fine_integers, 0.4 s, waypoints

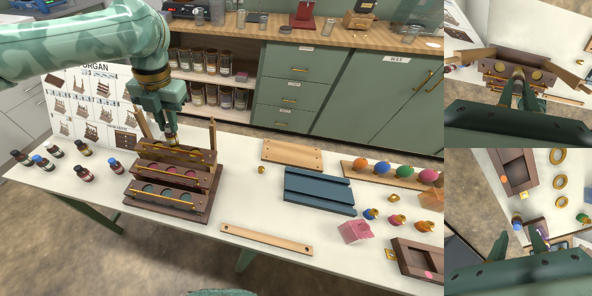R 118 -793 106, -6 -15 -99, 92 -39 0, 42. L 499 135 214, -1 1 -100, -23 -97 -1, 19. Base. Head 0 50. Camera 172 0 519, 64 0 -77, 0 -100 0
11819,-79269,10567,25345,16800,-2110,4188,49898,13463,21438,-31089,3624,143,1939,0,0,0,3,8707

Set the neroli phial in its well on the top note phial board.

11818,-79260,10572,25346,16798,-2110,4188,49892,13429,19525,-31093,3634,122,0,-2,10,3,0,8713
